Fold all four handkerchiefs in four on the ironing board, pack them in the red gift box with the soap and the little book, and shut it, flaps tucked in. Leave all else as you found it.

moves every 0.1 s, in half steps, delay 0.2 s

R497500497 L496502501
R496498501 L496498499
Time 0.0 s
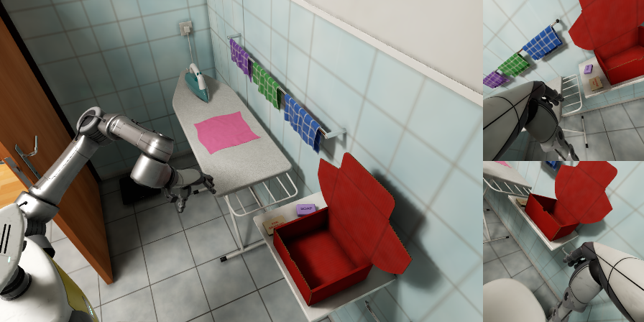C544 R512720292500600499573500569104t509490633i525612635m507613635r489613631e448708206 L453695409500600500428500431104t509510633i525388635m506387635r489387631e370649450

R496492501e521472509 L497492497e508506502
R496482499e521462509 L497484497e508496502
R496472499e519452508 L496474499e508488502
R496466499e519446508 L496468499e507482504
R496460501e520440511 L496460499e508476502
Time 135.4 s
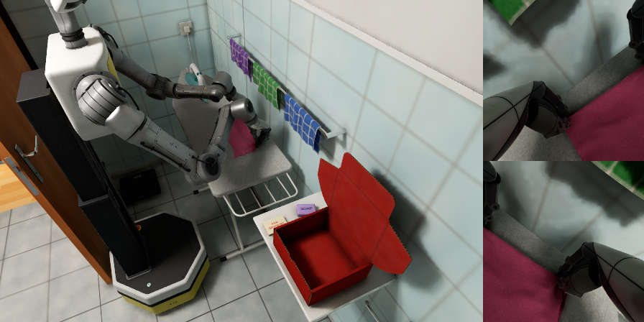C544 R506739529484599494590517539000t519550632i526561636m506553633r489553631e454693441 L486740578485599494409483462000t518452632i525439635m506440634r489443631e383696589

R500500500t501515493 Lt501486494
Rt501515493 Lt501486494
Rt501515493 Lt501486494
Rt501515493 Lt501486494
Rt501515493 Lt501486494
Rt501515493 Lt501486494
Rt501514494 Lt501486494
R499498498500500498500t500508496i497489496m500501500r500502500 L498498500502500499500t500492497i498508497m501502499r500498500
R499496498501500496500t499498500i498495498m501504502r500505500 L498498500503498497500t499503500i499502499m501499500r500495500
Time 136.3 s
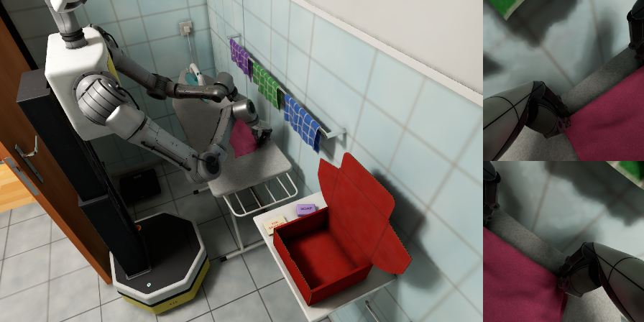C544 R507740530484599494590517539000t519550632i526561636m506553633r489553631e454693442 L486740578485599493409483462000t518452632i525439635m506440634r489443631e384696588

R496496499501500494500t498488502i499502499m501510502r500509500 L497496497503498497500t498510502i500498500m500496501r500493500
R496496499501500494500t498491502i499499499m500506502r500505500 L497496497501500494500t498510502m500497501r500495500
R497496497501500494500t498489502i500503500m500506501r500506500 L497496497501500494500t498511502i500494501m500495501r500494500
R497494497501500494500t499496500i500502500r500503500 L496494499503500495500t499505500i500498500m500498500r500498500
R497494497501500494500t499495500i500505500m500505500r500506500 L494494499503500495500t499505500i500496500m500496500r500495500
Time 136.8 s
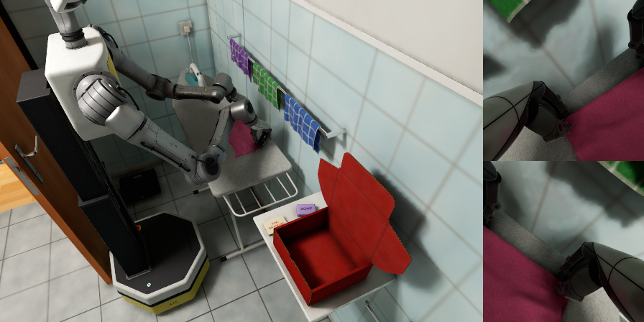C544 R507740530488599495591513539006t517539634i525562635m506561635r489562631e453694441 L486740578489599495409487461011t516463634i525436635m506436635r489435631e382697588

R497492497501500494500t500499500i500501500m500502500r500501500 L494492499503500495500t500501500i500499500m500499500r500499500
R495488497504502493500t499497500i500504500m500504500r500504500 L495488497504500493500t499503500i500496500m500496500r500496500
R491482496505502489500i500502500m500502500r500502500 L493482494505500489500i500498500m500498500r500498500
R487476493505500487500t499495500i500505500m500505500r500505500 L487476493505500487500t499505500i500495500m500495500r500495500
R484472490506500485500t500499500i500501500m500501500r500501500 L484472490506500485500t500502500i500498500m500498500r500498500e476506507
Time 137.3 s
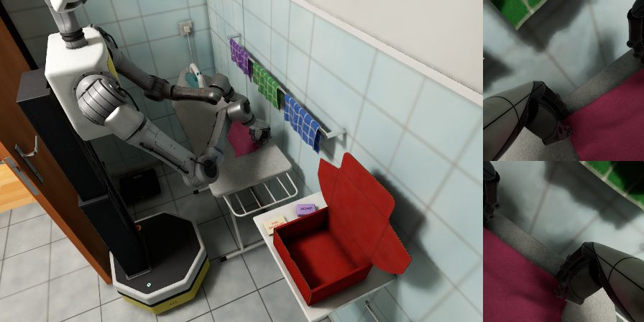C544 R506737529495600498592505539016t516534634i525567635m506567635r489567631e451696438 L485737578495600498408495461021t516468634i525431635m506431635r489430631e379699588

R482478490506500485500t499496500i500504500m500504500r500504500 L482478488506500485500t499503500i500496500m500496500r500496500
R480488489505500487500t499496500i500505500m500505500r500505500 L479488485505500487500
R476496488505500487500 L475496482505500487500
R471500485505500489500m500502500 L472502479505500489500
R467504482505498489500 L468504478505500489500
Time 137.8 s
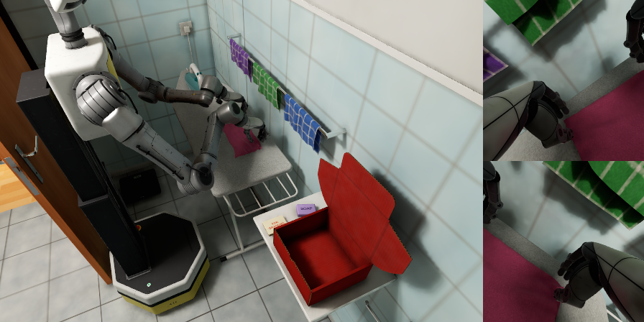C544 R502733527508600503592491538028t515529634i525573635m506573635r489574631e446699432 L481733575508600504409509461029t515472634i525427635m506426635r489426631e370702588

R469506483505500489500 L468504478505500489500
R473506485505500489500e479510475 L470506479505500489500
R476506488505500489500 L475508482504500491500
R484510490 L482510488503500495500
R489512493 L488510491
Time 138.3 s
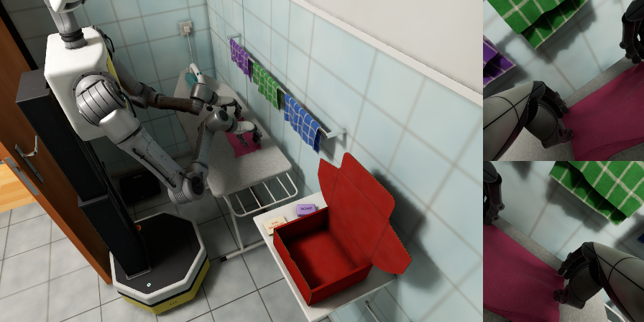C544 R495734523519598507590480538029t515528634i525574635m506574635r489574631e440703425 L474734570518598508410520461030t515472634i525426635m506426635r489425631e360706584

R493512496 L491512494
R495512497 L495512495
R497508497 L497508497
R497504497 L497504497
hold
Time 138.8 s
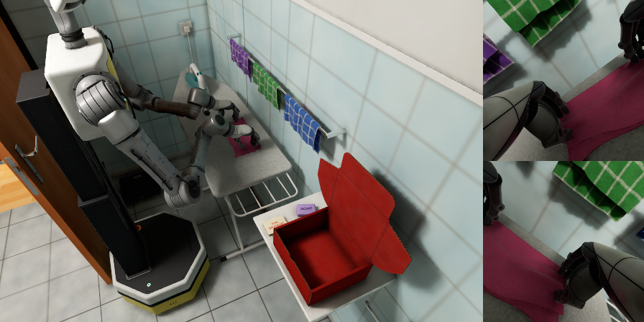C544 R494737522519598507590479538029t515528634i525574635m506574635r489574631e437704424 L473737568519598509410521461030t515472634i525426635m506426635r489425631e357707582

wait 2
R500500500 L500500500
R500504500 L500504500
L500506500
R498502500 L500508500
R498502500 L500506500
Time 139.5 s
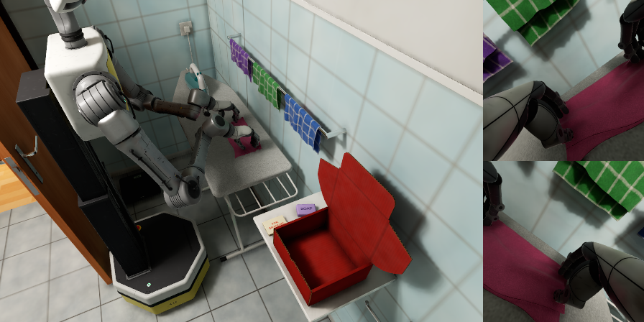C544 R494738522519598507590479538029t515528634i525574635m506574635r489574631e437704424 L473739568519598509410520461030t515472634i525426635m506426635r489425631e357707582

L498504500
L498504500
L500504500
R498500500 L500504500
R500502500 Lt500501500
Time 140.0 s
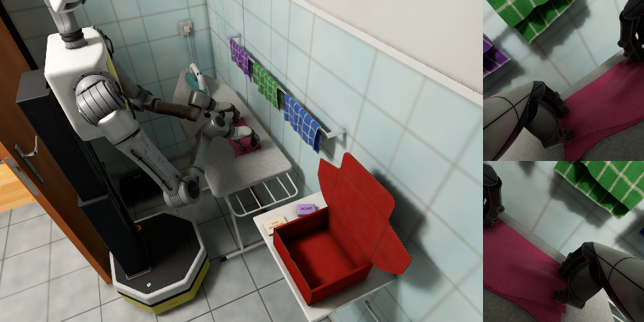C544 R494739522519598507590479538029t515528634i525574635m506574635r489574631e437704424 L473740568519598508410520461030t515472634i525426635m506426635r489425631e357707582

hold
hold
R498500500 L498504500
R495502497 L496504499
R491502496 L494504499
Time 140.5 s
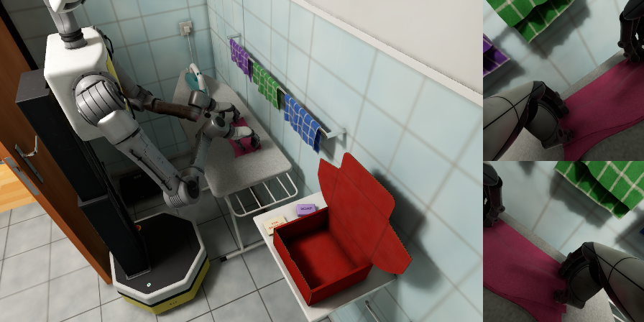C544 R494739522519598507590479538029t515528634i525574635m506574635r489574631e437704424 L473740568518598508410520461030t515472634i525426635m506426635r489425631e357707582

R489500495 L494502499t500501501
R489500495 L494504499
R491502496 L494504499
R491502496 L493504496t499504501
R491502496t500499500 L493504496
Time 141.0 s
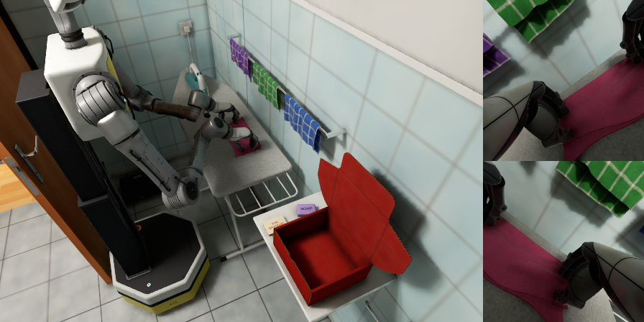C544 R491740521519598507590479538029t515528634i525574635m506574635r489574631e435705423 L472740568519598508410520461027t515469634i525426635m506426635r489425631e356707582

R491504496 L493504496t499506501
R489504495 L493504496t499507501
R489502495t499496500 L493504496t499509501
R489504495 L492504498
R489504493t499494501 L492506498t498510501
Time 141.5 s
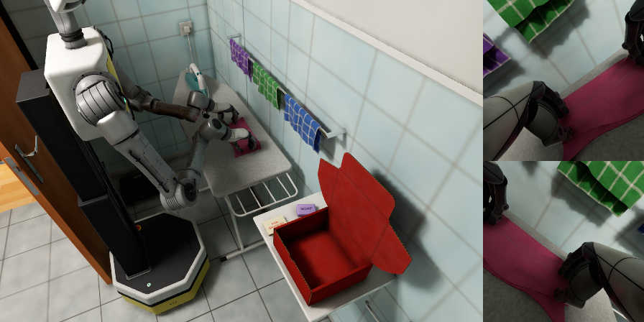C544 R489741520519598508590479538026t515531634i525574635m506574635r489574631e433705422 L471740568519598509410521461026t516468634i525426635m506426635r489425631e355708581

R489504495t499493501 L492506498t498510501
R489504495t499492502 L490504498t498512502
R489504495t498491502 L490504498
R491504496t498490502 Lt498512502
Rt498489502 Lt498512502
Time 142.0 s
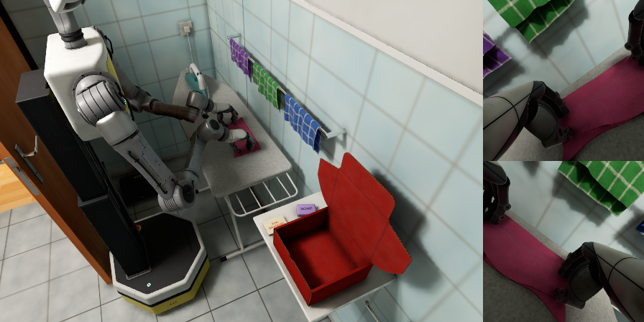C544 R487741519519598508590479538025t516532633i525574635m506574635r489574631e432706421 L470740567519598508410521461028t515470634i525426635m506426635r489425631e354708581

Rt498488502
Rt498487502 Lt498513501
Rt498487502 L496508499t498513501
Rt498486502
R497504497500498500500t497486502 L494506499t498513502
R497500497500496500500t497485501 L494502499
R497496497500496500500 L496500499t498514502
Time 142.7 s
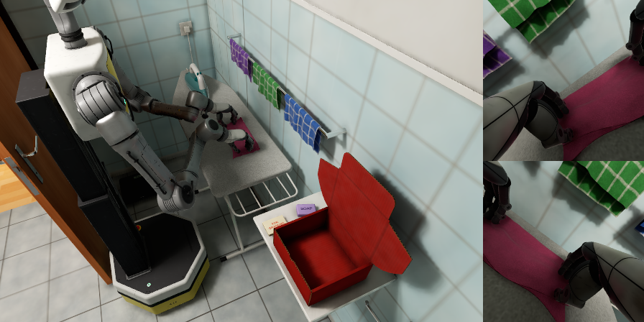C544 R487740519519598508590479538027t515530634i525574635m506574635r489574631e432706420 L470740567519598508410521461029t515471634i525426635m506426635r489425631e354708581

R496492499500494500500t498487501m500501500 L496496499t498512501
R498486500500492500500i500501500r500501500 L496492499
R498482501502492500500t499496500m500501500 L496488501t499506500i500499500
R500478502502490499500t501503499i500502500m500501500r500501500 L496482501t500501500m500499500r500499500
R500478502500488498500t502509499i500501500r500501500 L496480501t501492499
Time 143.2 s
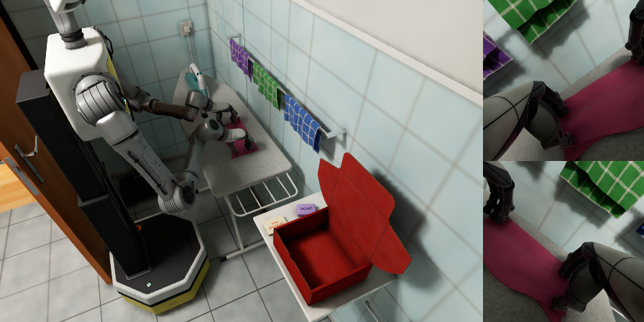C544 R487738519518598509588480543043t513515635i525574635m506575635r489575631e433705418 L470739567518598508410520461041t513483635i525426635m506426635r489425631e354708581

R499482504500488500500t501505499i500502500m500502500r500502500 L498480501
R499490506500482502500t501507499i500499500m500501500 L498480501t501492499
R499494506500472502500t500502500i500502500m500502500r500502500 L496480501i500499500m500499500r500499500
R498494508498466501500e547466474 L495482503t500498500
R500494510498464501500e553462477 L493482504
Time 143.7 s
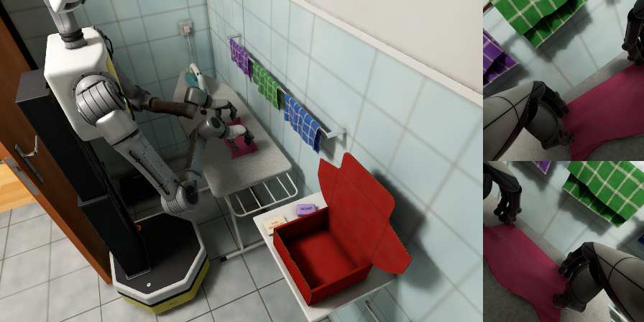C544 R487735521517598511581480554036t514524634i525576635m507576635r489577631e439701415 L469734568519598509410521461034t514475634i525425635m507425635r489424631e355707582

R499496514498462501500t500498500i500502500m500502500r500502500e553460484 L492482506
R498496518498462501500t500499500i500501500m500501500r500501500e554458488 L490482508r500501500
R497496522498462501500t500498500i500502500m500502500r500502500 L490482508t500501500i500499500m500499500r500499500
R496496524498462501500t500499500i500501500m500501500r500501500 L488484509t500500499i500501500m500501500r500501500
R496496524498462501500t500497500i500503500m500503500r500503500 L487482511t500501500i500499500m500499500r500499500
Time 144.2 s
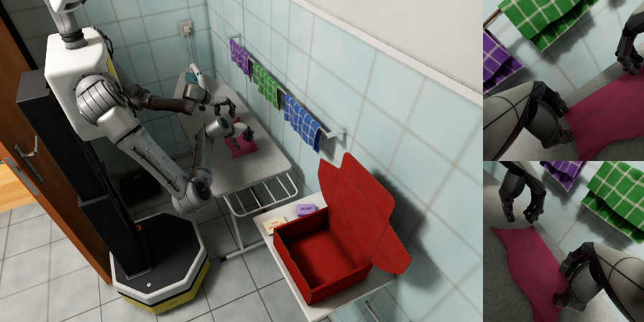C544 R486734525512598513556482581040t514522634i525579635m507579635r489580631e452691411 L467729570519598509410521461034t514474634i525424635m507424635r489424631e354707584

R496496526497462503500t500499500i500500501m500501500r500500499 L487482511i500499500m500500499
R496496526497462503500t500497500i500503500m500503500r500503500 L485482513t500502500i500498500m500498500r500498500e491490521
R496496526500462502500t500501500i500499500m500499500r500500501 L484482515t500500499i501500500m500499500r500499500e489490522
R498496526500462502500t500497500i500503500m500503500r500503500 L482484516t500501500i500499500m500498501r500499500
R496496526497462503500t500499500i500500499m500499500r500499500 L482484516m500499500
